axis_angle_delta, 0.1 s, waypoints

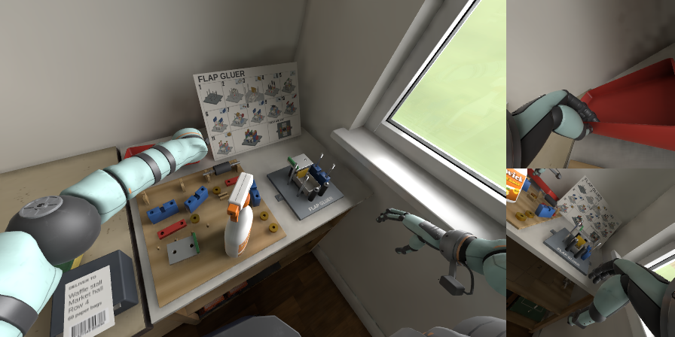R 235 -466 819, 17 -1 -98, 98 -8 18, 64, tips 13 1 105, 18 78 105, 4 77 105. L 695 39 765, 18 16 -97, -70 -67 -24, 0, tips 0 -41 100, 17 -38 102, 5 -48 107. Base. Head -22 36. Camera 202 -35 1259, 58 -30 -76, -36 -93 9

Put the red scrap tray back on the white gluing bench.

right position: 0.1 0.0 0.0; rotation: 0.39 -0.90 0.17 0.1; gripper: 6.5; thumb: 0.0 0.0 0.0; index: 0.0 0.0 0.0; middle: 0.0 -0.1 0.0
left position: -0.4 0.0 -2.8; thumb: 1.3 -1.1 -0.3; index: -0.1 0.4 -0.2; middle: 0.0 1.1 -0.5
base: 0.0 0.0 0.0
head: 0.2 0.1
